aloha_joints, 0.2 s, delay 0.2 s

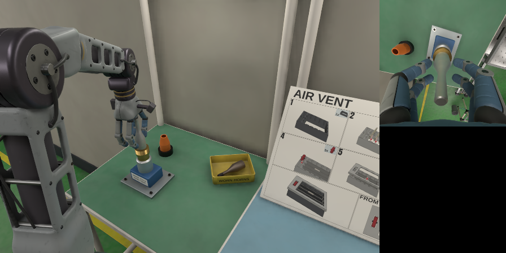R joints -27 5 111 0 64 -169, 704 199 179, 0 0 -100, -96 -29 0, 41, tips 19 -28 146, 18 28 147, -18 28 146, -18 -28 147. Torso joints 216. Camera 241 -374 684, 66 50 -55, 57 -82 -6
[-0.479, 0.083, 1.934, -0.003, 1.123, -2.955, 0.32, 0.019, -0.028, 0.146, 0.018, 0.028, 0.147, -0.018, 0.028, 0.146, -0.018, -0.028, 0.147, 0.216]

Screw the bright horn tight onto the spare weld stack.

[-0.479, 0.085, 1.931, -0.003, 1.123, -2.941, 0.27, 0.019, -0.023, 0.146, 0.018, 0.023, 0.147, -0.018, 0.023, 0.146, -0.018, -0.023, 0.147, 0.216]
